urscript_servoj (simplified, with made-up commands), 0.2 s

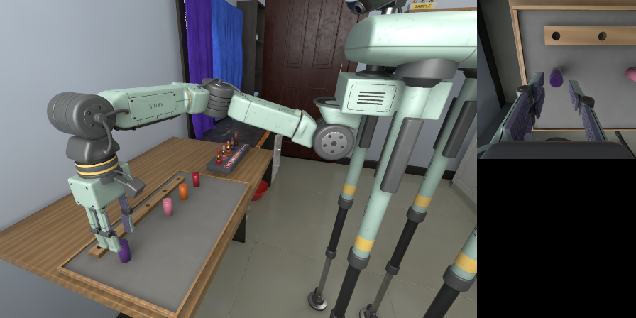R joints -6 107 -91 77 -73 93 -95, 645 419 82, 0 0 -100, -4 -100 0, 38. Torso joints 556. Base. Camera 313 681 419, 25 -87 -43, -96 -29 1
servoj([-0.0981, 1.8689, -1.5882, 1.3363, -1.2740, 1.6280, -1.6584])
rq_move(175)
set_torso([0.556])
set_base([0.000, 0.000, 0.0000])

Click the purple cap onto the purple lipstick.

servoj([-0.0942, 1.8662, -1.5892, 1.3411, -1.2777, 1.6226, -1.6586])
set_base([0.000, 0.000, 0.0001])
